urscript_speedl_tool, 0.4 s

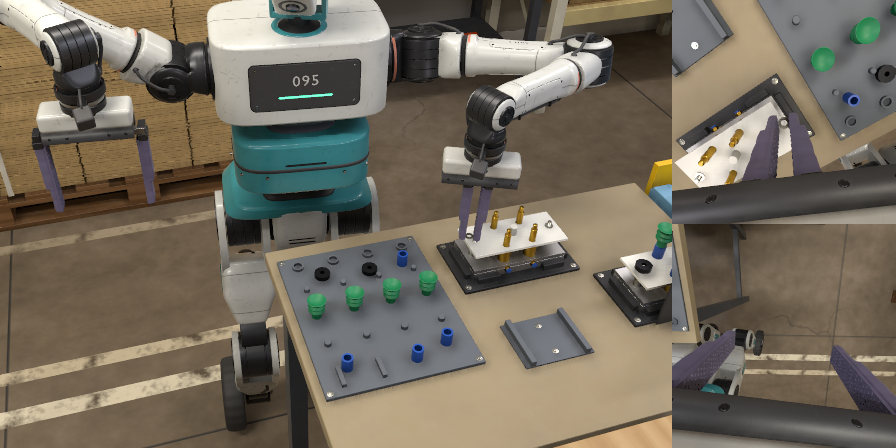R -353 736 950, 0 100 0, -99 0 -17, 128. L 255 896 1065, -1 100 -1, -99 -1 13, 15. Base. Camera 991, 1 64 77, 100 -1 0

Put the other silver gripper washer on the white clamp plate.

speedl(in_tool([0.000, 0.000, 0.000, 0.00, 0.00, 0.00]), a=5) # right
rq_move(0) # right
speedl(in_tool([-0.048, -0.027, 0.023, 0.01, 0.00, 0.10]), a=5) # left
rq_move(255) # left
set_base([0.000, 0.000, 0.000])
